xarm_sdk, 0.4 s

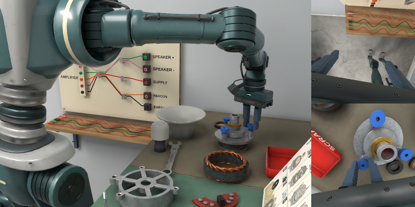R 458 -493 82, 1 0 -100, 31 95 0, 25. L 442 372 251, 0 0 -100, 0 -100 0, 110. Base. Camera -543 -737 481, 81 49 -31, 51 -86 -2
right.set_servo_cartesian([457.8, -493.2, 82.3, 179.9, 0.4, 162.0])
right.set_gripper_position(190)
left.set_servo_cartesian([442.4, 371.9, 250.9, 180.0, 0.0, 0.0])
left.set_gripper_position(850)
base.move(0.0, 0.0, 0.0)

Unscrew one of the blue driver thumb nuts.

right.set_servo_cartesian([458.1, -493.0, 82.1, 179.9, 0.4, 130.5])
right.set_gripper_position(306)
left.set_servo_cartesian([442.4, 371.8, 250.9, 180.0, 0.0, 0.0])
